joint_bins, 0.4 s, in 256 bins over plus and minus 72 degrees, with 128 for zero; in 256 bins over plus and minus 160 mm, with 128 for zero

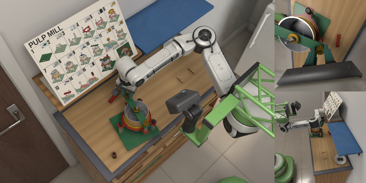R joints 27 106 -95 112 104 -79 150, 805 182 207, 0 1 -100, 93 38 0, 27. Torso joints 402. Base. Camera 259 621 1359, 39 -36 -85, -67 -74 0

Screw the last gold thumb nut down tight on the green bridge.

128 128 128 128 128 129 141 0 128 128 128 128
